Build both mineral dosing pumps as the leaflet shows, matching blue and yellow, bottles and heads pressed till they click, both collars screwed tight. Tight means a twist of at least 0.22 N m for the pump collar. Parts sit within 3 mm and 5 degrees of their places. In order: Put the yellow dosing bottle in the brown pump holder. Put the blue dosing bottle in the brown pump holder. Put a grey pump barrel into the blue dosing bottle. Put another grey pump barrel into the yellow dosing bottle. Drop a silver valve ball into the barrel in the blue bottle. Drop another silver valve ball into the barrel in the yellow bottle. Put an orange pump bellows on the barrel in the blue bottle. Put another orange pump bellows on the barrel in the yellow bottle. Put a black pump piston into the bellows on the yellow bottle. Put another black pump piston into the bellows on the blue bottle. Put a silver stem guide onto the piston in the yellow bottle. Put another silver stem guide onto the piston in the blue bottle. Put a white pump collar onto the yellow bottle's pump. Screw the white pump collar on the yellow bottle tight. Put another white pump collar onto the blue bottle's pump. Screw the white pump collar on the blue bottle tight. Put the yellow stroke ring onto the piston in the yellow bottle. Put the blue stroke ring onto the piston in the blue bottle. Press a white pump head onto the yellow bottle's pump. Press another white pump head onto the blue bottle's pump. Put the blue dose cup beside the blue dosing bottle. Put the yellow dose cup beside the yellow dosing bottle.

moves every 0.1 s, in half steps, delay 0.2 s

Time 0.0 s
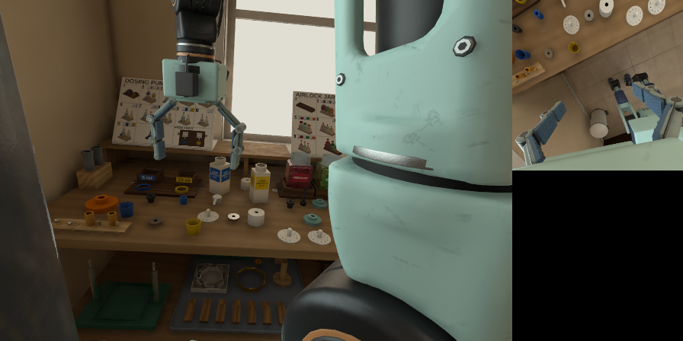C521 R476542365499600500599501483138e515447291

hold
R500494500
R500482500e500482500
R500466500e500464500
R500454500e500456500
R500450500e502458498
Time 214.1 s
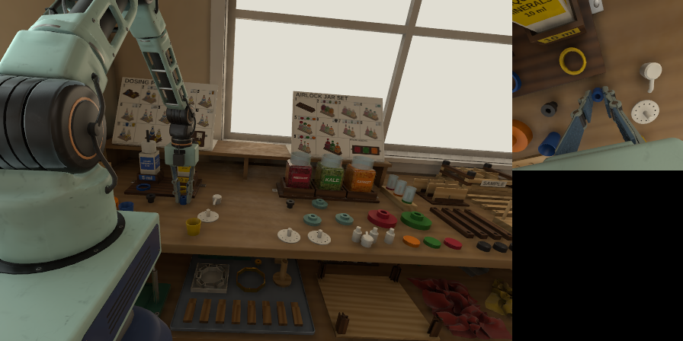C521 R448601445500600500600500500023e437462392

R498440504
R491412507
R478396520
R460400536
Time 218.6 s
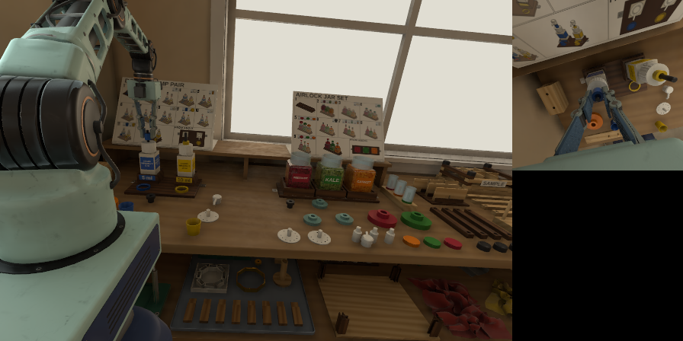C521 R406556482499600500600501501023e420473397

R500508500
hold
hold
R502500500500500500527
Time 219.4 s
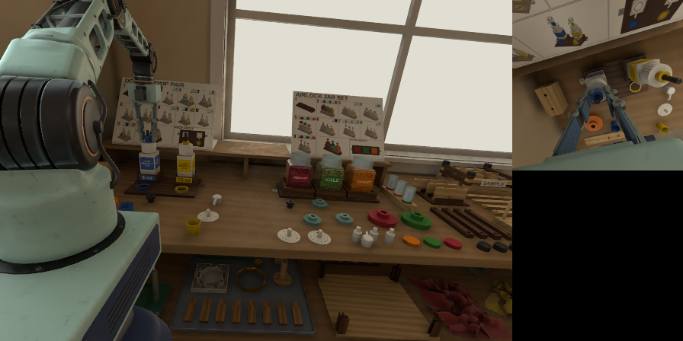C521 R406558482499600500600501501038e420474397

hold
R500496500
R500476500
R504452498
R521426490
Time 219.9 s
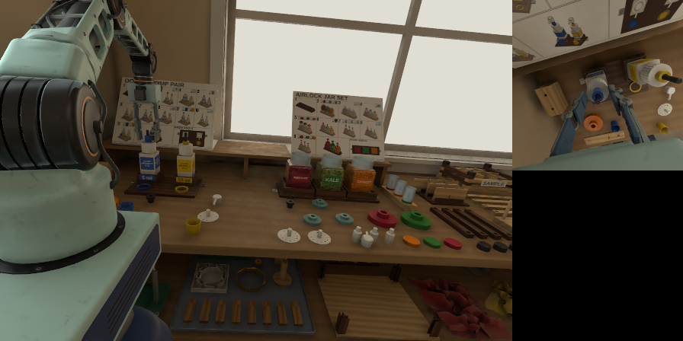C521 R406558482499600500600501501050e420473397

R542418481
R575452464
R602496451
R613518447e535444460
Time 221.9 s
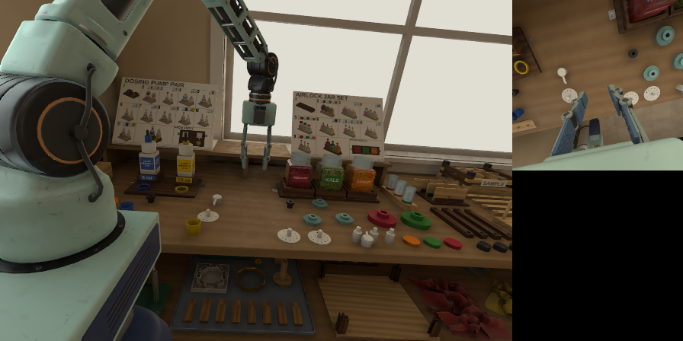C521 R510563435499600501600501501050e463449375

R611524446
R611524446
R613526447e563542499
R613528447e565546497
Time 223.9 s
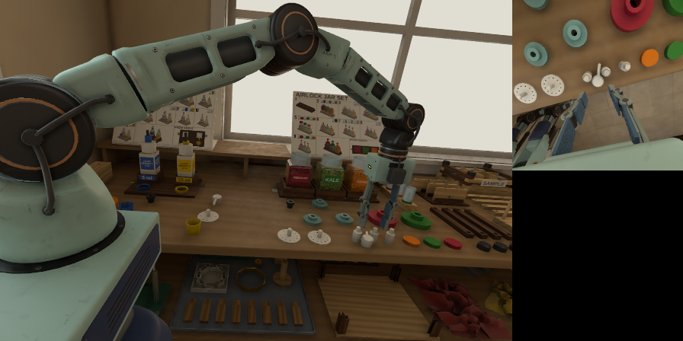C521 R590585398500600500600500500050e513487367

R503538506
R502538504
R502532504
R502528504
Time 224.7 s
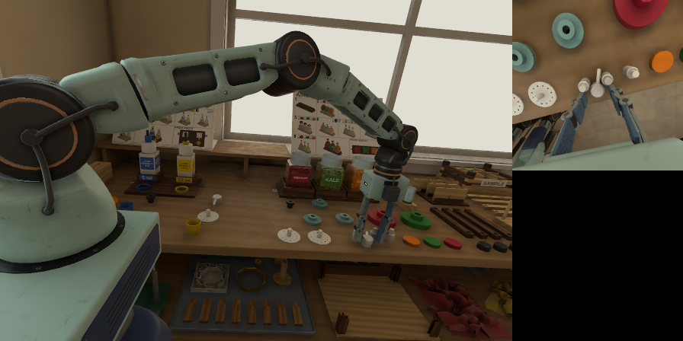C521 R591598400500600500600500500050e516496368

R500504500
hold
hold
R500500500500498500460
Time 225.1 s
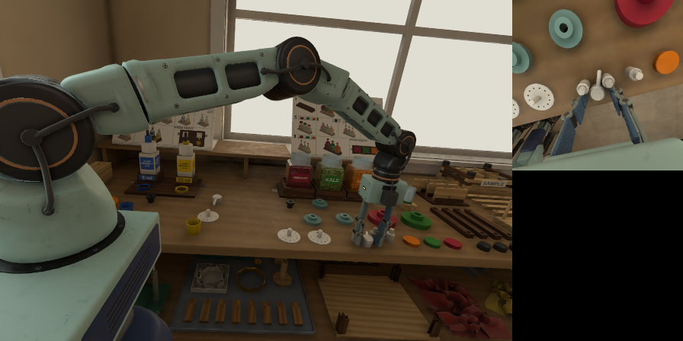C521 R591600400500600500600500500050e516498368

R500500500500498500460
R500500500498500500460
R500500500498500500460
hold
hold
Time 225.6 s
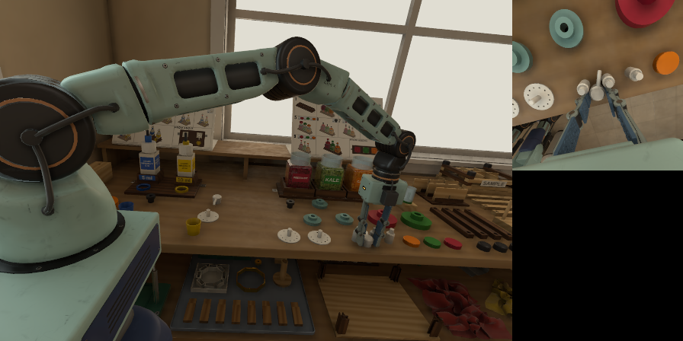C521 R591600400500600500600500500031e516498368

hold
hold
R500488500
R500466500
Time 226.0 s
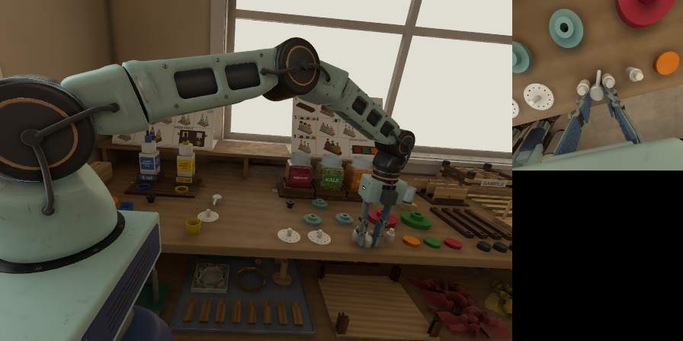C521 R591600400500600500600500501030e516498368

R496434502500506500500
R489402507500516502500
R465400520500530502500
R429424542500546500500
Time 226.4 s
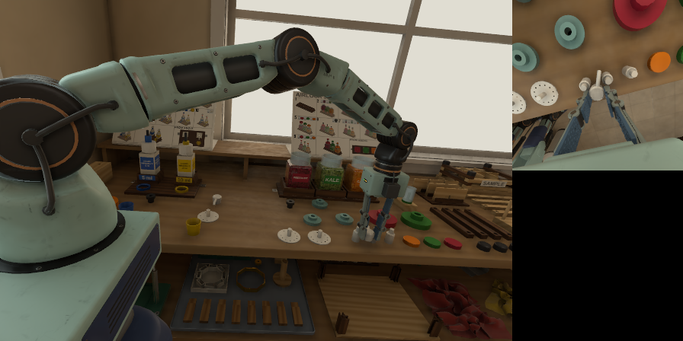C521 R591593400501600500600499499030e515493368

R403450557498556500500
R392462564498558500500e416436547
R392470562500558502500e415446543
R390470562500558502500
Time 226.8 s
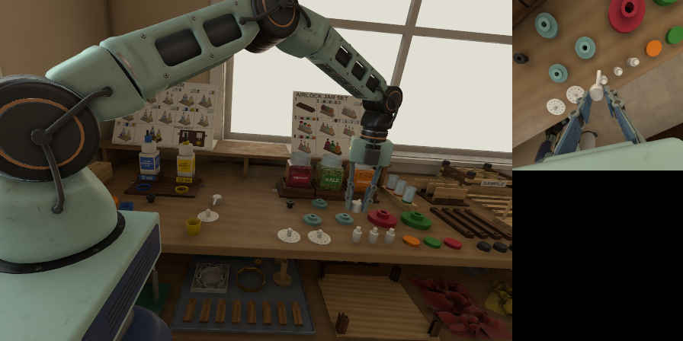C521 R577576408501600500594499467030e502475373

R392470562500558500500
R392470564500558500500
R392470564500558502500
R394472562498558502500
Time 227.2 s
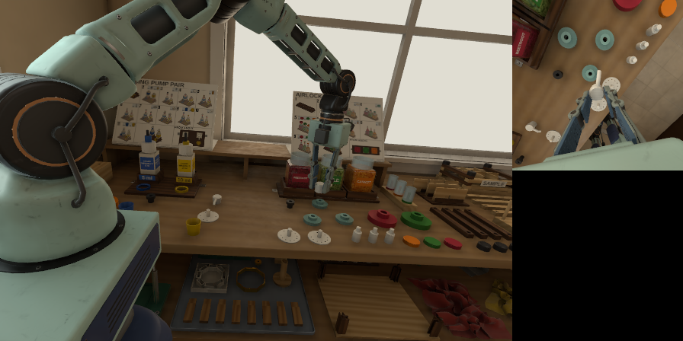C521 R553569421501600501571500429030e483464381

R394472560498558502500
R392470562500560500500
R392470564500560500500
R392472564500558500500
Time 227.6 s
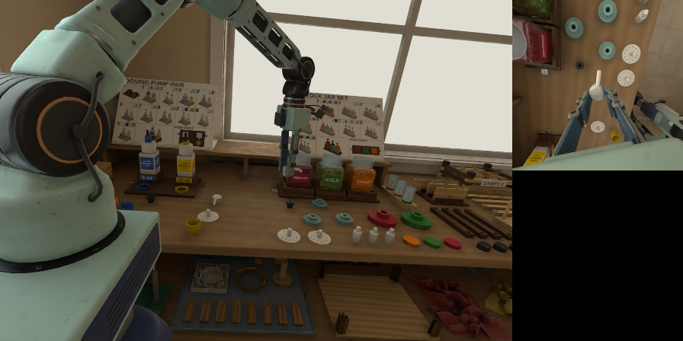C521 R529562435500600500533500406030e466458385

R392472564500558500500
R392472562500558500500
R392470564502560500500
R394472562500560500500
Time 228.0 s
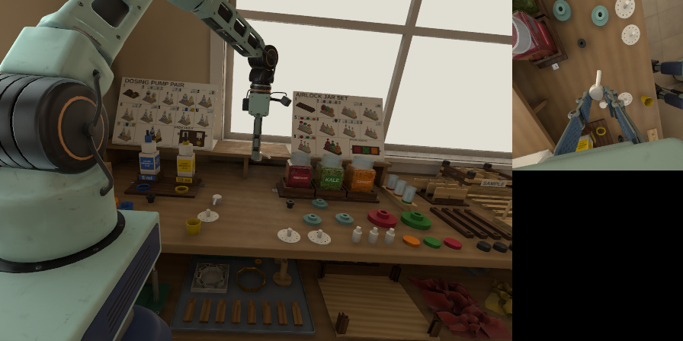C521 R504556449500600500489500401030e449457387

R390472564500560500500e438522515
R392472562500558500500e440526515
R392472562502558500500
R394476562502558500500
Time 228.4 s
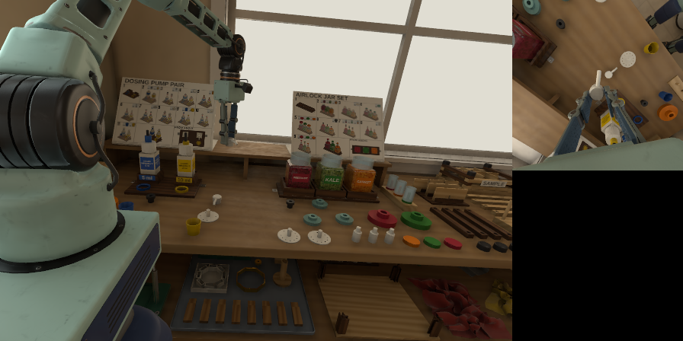C521 R480549462500600500446500416030e435460390

R394482564502556500500
R392490564502554500500
R409500552500540500500
R435508537
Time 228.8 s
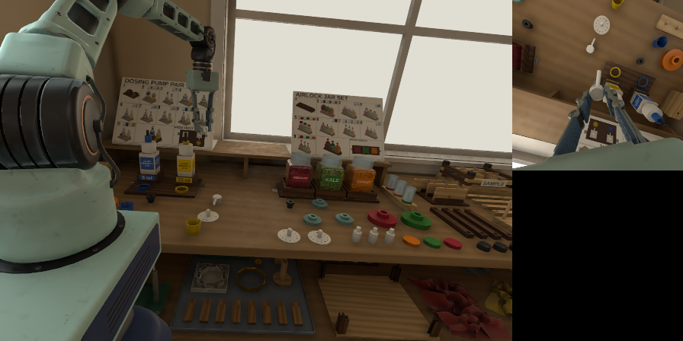C521 R456544476500600500415500447030e425467394

R467510520502504502500
R489504507
hold
hold
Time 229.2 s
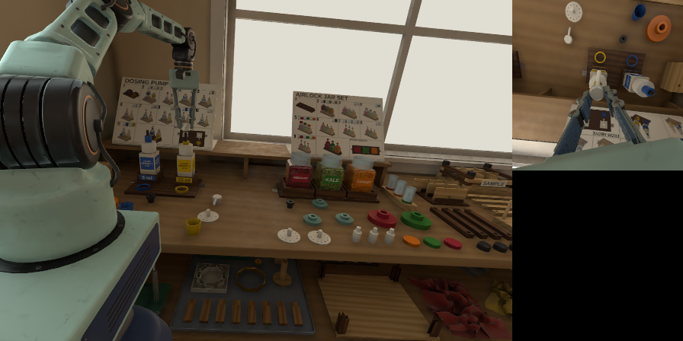C521 R441545484501600499407500463030e422475399

hold
R502502502
R502504502
R502506502
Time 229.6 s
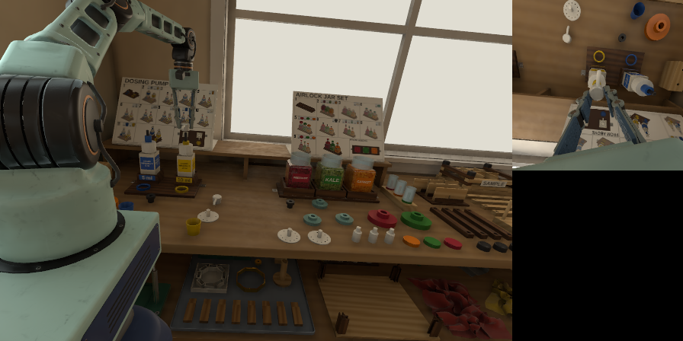C521 R440545484500600500407500463030e422475399

R502506502
R500506500
R500506500
R500506500
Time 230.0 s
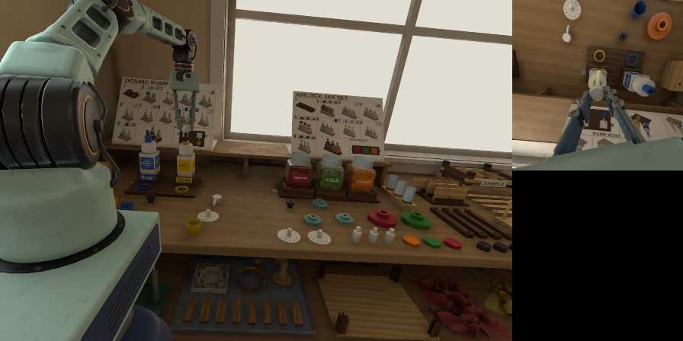C521 R441546485500600500407500463030e422476399

R500508500
R500508500
R500508500
R500508500
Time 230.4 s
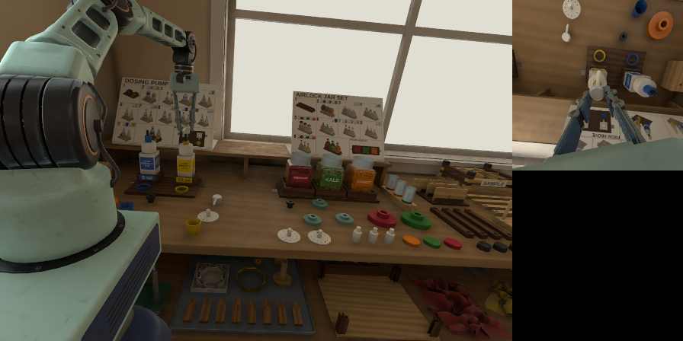C521 R440547485500600500407500463030e422476399

R500500500
hold
hold
hold
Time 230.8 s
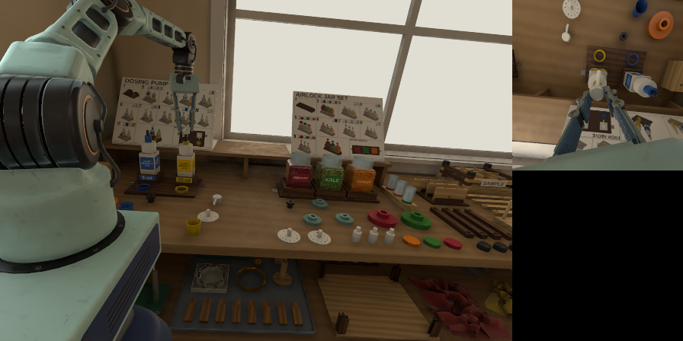C521 R440548485500600500407500463030e422476399

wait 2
R500504498
R500508498
R500516498
R500526500
R500530500
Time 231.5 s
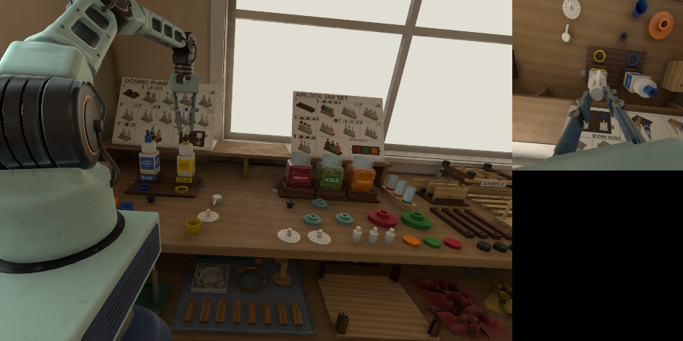C521 R441548484500600500407500463030e422476399

R500534500
R500530502
R500526500
R500514502
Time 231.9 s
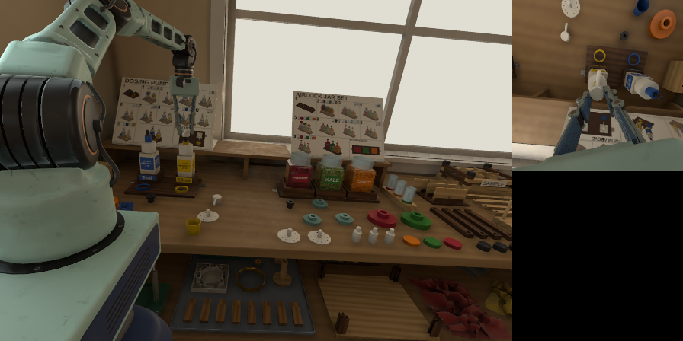C521 R440550484500600501407500463030e421476399

R500502502
R500498500
hold
hold
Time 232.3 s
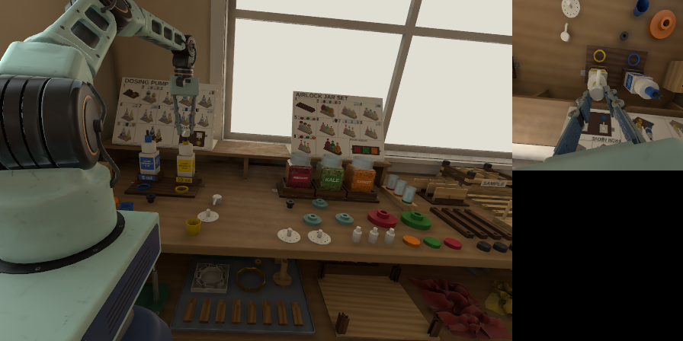C521 R440550485500600500407500463030e421476399

hold
R502500500500500500520
hold
R500500500
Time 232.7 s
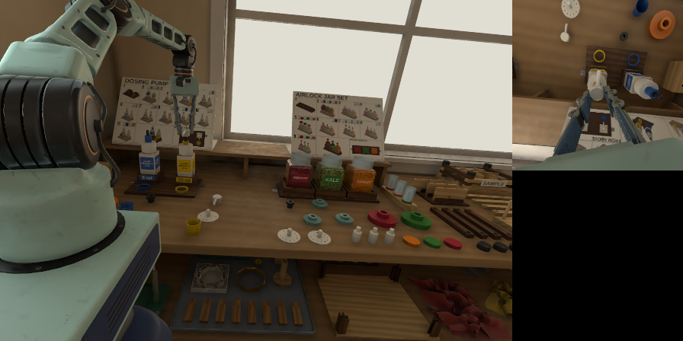C521 R440550484500600500407500463030e421476399

hold
hold
hold
R500490500
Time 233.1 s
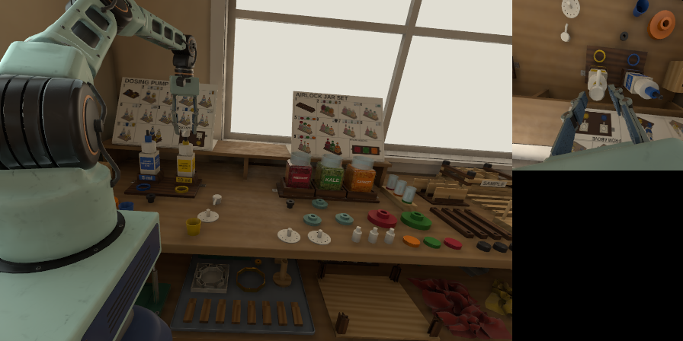C521 R440550484500600500407500463050e421476399

R500472500
R504456496500486500500
R514448487500462500500
R525458475500442500500
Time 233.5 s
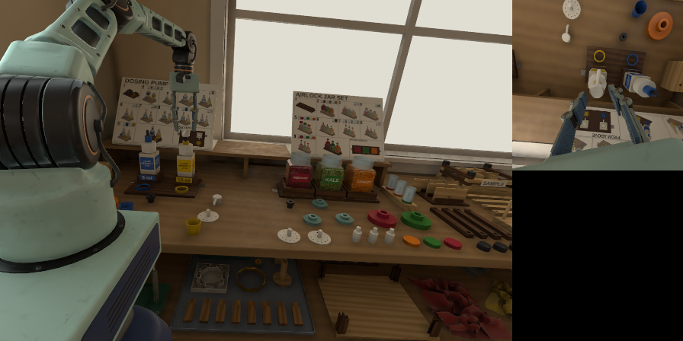C521 R441546484500600500408500461050e422475399

R539476462498434500500
R545494455498434500500
R550502451498432502500
R548512453500432502500
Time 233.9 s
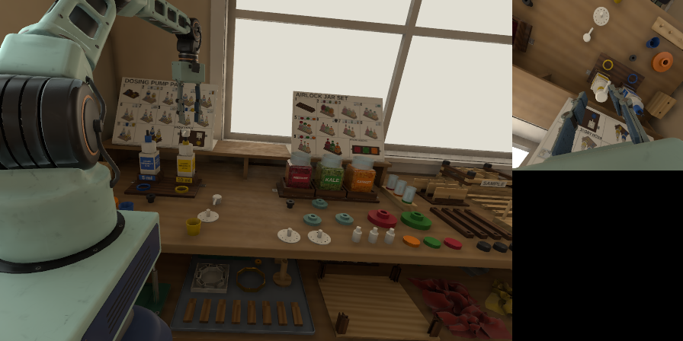C521 R447538478500600500433500426050e424467394

R543528461500432500500
R536544466498432500500e510484487
R530554469498432500500
R527558473500432500500
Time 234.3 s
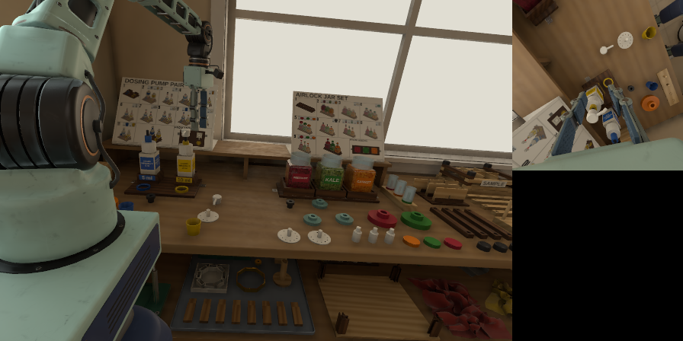C521 R457543469499600501479501402050e428458388

R527556473500432500500
R527558473500432500500
R527558473498432500500
R527556473498432500500
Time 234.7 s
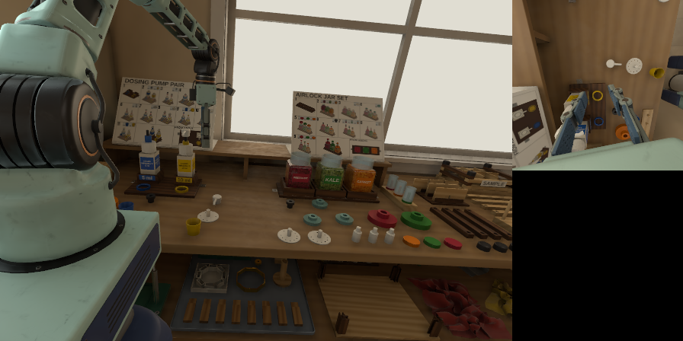C521 R464556463499600500530501405050e432456387

R527558473500432500500
R527558473500432500500
R527556473500434500500
R525558475500434502500
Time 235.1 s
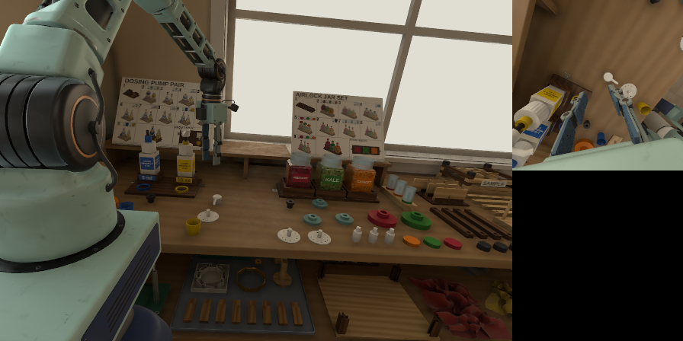C521 R470569457500600500574500433050e438456387

R525558477500434502500
R518550482500444500500
R509536489500462500500
R502520498500478500500
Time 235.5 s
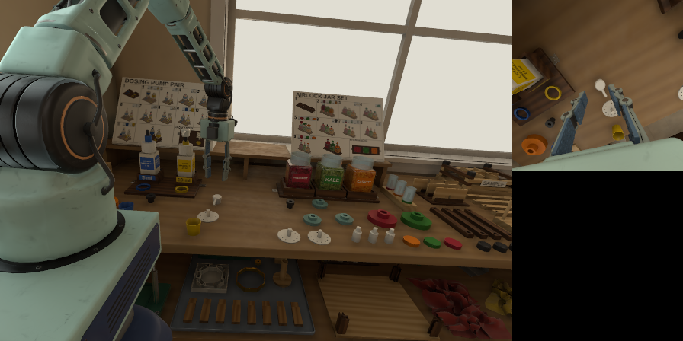C521 R476581451500600499597500476050e446458389

hold
R500502500
hold
hold
